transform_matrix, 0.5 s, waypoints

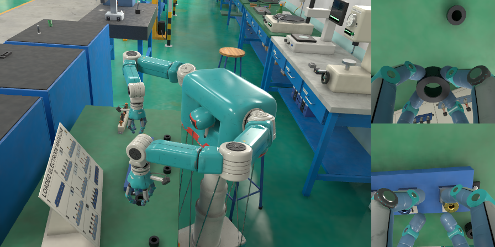R 327 -247 107, 0 1 -100, -98 -19 0, 30, tips 0 -22 123, 22 0 122, 0 22 123, -22 0 123. L 513 238 154, 0 -1 -100, 0 100 -1, 29, tips 0 21 123, 21 0 122, 0 -22 123, -22 0 123. Base. Camera 820 982 936, -46 -73 -51, -87 50 7
right matrix: 0.194 -0.981 -0.005 0.327 -0.981 -0.194 0.010 -0.247 -0.011 0.003 -1.000 0.107; gripper: 0.030; thumb: 0.000 -0.022 0.123; index: 0.022 0.000 0.122; middle: 0.000 0.022 0.123; ring: -0.022 0.000 0.123
left matrix: -1.000 -0.005 0.000 0.513 -0.005 1.000 -0.009 0.238 0.000 -0.009 -1.000 0.154; gripper: 0.029; thumb: 0.000 0.021 0.123; index: 0.021 0.000 0.122; middle: 0.000 -0.022 0.123; ring: -0.022 0.000 0.123
base: 0.000 0.000 0.000

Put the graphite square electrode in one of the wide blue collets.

right matrix: -0.029 -1.000 -0.003 0.327 -0.999 0.029 0.017 -0.437 -0.017 0.003 -1.000 0.124; gripper: 0.033; thumb: 0.000 -0.023 0.123; index: 0.023 0.000 0.123; middle: 0.000 0.024 0.123; ring: -0.024 0.000 0.123
left matrix: -1.000 -0.005 0.000 0.513 -0.005 1.000 -0.009 0.239 0.000 -0.009 -1.000 0.155; gripper: 0.014; thumb: 0.000 0.002 0.113; index: -0.004 0.000 0.108; middle: -0.003 0.005 0.108; ring: 0.005 0.000 0.108
